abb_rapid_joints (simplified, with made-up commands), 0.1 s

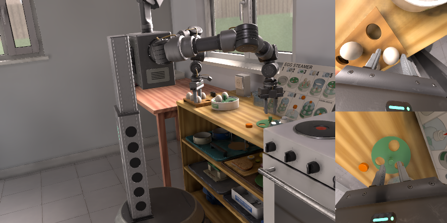R joints 100 41 -122 89 -65 9 -119, 553 -372 71, 0 0 -100, 97 -24 0, 32. L joints 97 19 -122 131 -63 -14 -27, 363 165 43, 0 0 -100, -69 -72 0, 55. Torso joints 726. Base. Camera -300 -1758 557, 22 94 -27, 96 -26 -9
T_ROB_R: MoveAbsJ [100.3,40.9,-122.3,88.7,-64.9,8.5,-118.8], v10, fine, tool0;
T_ROB_R: g_MoveTo 32.4;
T_ROB_L: MoveAbsJ [96.5,19.1,-121.8,130.8,-62.8,-13.8,-27.4], v10, fine, tool0;
T_ROB_L: g_MoveTo 54.7;
Set_torso [726.4];
Set_base [0.0,0.0,0.0];

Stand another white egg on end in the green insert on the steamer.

T_ROB_L: MoveAbsJ [96.6,19.1,-121.8,130.8,-62.8,-13.8,-27.4], v10, fine, tool0;
T_ROB_L: g_MoveTo 40.7;
